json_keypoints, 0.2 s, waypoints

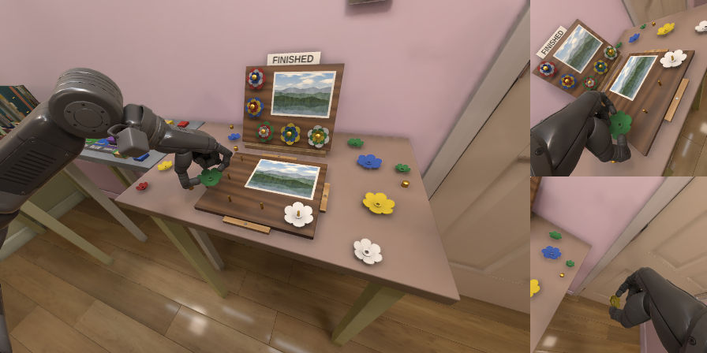R 510 -255 1026, 0 0 -100, 98 -21 0, 10, tips 15 30 124, 15 66 125, 7 44 70, -10 41 63, -21 40 57. L 472 272 901, 0 1 -100, -85 52 0, 25, tips 16 -19 106, 16 -75 108, 6 -44 70, -10 -40 62, -22 -39 56. Base. Head 20 26. Camera 234 32 1170, 68 31 -67, 33 -94 -10
{"right": {"points": [510.1, -254.5, 1145.6, 495.3, -251.5, 1025.6, 525.0, -258.1, 1025.6], "thumb": [15.1, 29.7, 124.1], "index": [14.9, 66.1, 124.5], "middle": [6.6, 44.0, 70.0], "ring": [-9.7, 40.8, 62.9], "little": [-21.3, 40.0, 56.7]}, "left": {"points": [472.4, 271.2, 1021.2, 453.3, 283.9, 901.3, 491.7, 260.2, 901.2], "thumb": [16.4, -19.2, 106.0], "index": [16.3, -75.1, 107.7], "middle": [6.1, -43.6, 70.3], "ring": [-9.9, -40.3, 62.4], "little": [-21.5, -39.4, 56.2]}, "base": [0.0, 0.0, 0.000], "head": [0.350, 0.449]}

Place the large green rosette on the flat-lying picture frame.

{"right": {"points": [509.9, -254.7, 1145.5, 495.8, -251.8, 1025.5, 524.0, -258.0, 1025.5], "thumb": [14.9, 31.3, 123.5], "index": [14.8, 65.1, 124.3], "middle": [6.5, 44.1, 70.0], "ring": [-9.8, 41.0, 62.8], "little": [-21.0, 40.0, 56.6]}, "left": {"points": [467.8, 246.2, 1022.6, 450.5, 258.4, 902.6, 485.6, 233.1, 902.7], "thumb": [16.3, -19.4, 105.9], "index": [16.3, -73.1, 106.7], "middle": [6.1, -43.6, 70.6], "ring": [-9.9, -40.4, 62.3], "little": [-21.2, -39.4, 56.6]}, "base": [0.1, -0.1, 0.000], "head": [0.348, 0.449]}
